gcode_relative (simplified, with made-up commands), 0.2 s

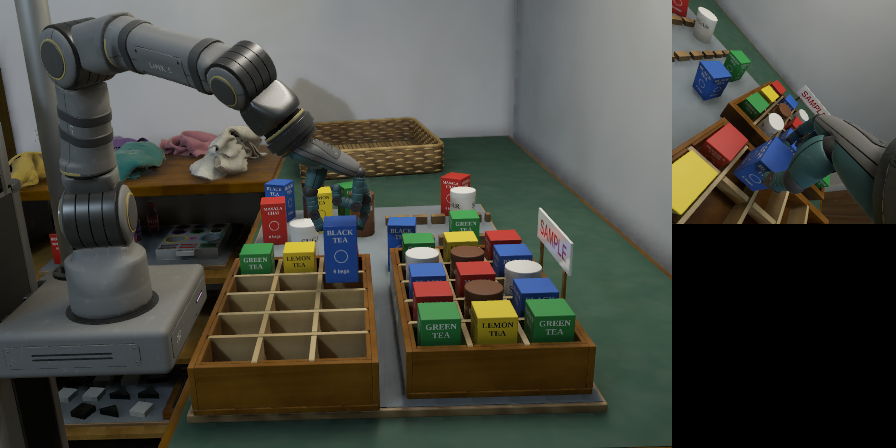R 452 -221 147, 0 0 -100, 100 1 0, 24, tips 13 14 104, 12 64 105, 5 37 54. Base. Camera 477 -1046 415, -3 95 -31, 100 2 -4

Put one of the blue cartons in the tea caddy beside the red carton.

G91 G1 X0.4 Y0.2 Z-4.2 A0.0 B0.0 C0.0 S8.9
